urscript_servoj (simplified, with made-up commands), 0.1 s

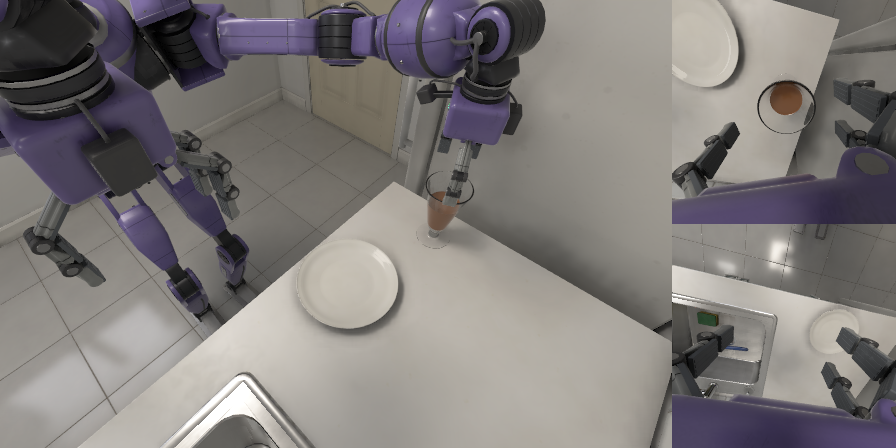R joints 150 64 -98 82 -59 98 -133, 609 -127 310, 0 0 -100, 0 100 0, 128. L joints 109 58 -48 50 -104 110 -141, 739 316 177, 0 0 -100, -42 91 0, 128. Torso joints 410. Camera 898 -156 595, -44 46 -77, 73 68 -1
right: servoj([2.6153, 1.1181, -1.7121, 1.4285, -1.0330, 1.7020, -2.3167])
right: rq_move(0)
left: servoj([1.9083, 1.0109, -0.8335, 0.8653, -1.8210, 1.9155, -2.4589])
left: rq_move(0)
set_torso([0.410])

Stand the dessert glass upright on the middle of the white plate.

left: servoj([1.8894, 1.0136, -0.8342, 0.8787, -1.8167, 1.9010, -2.4527])
left: rq_move(38)
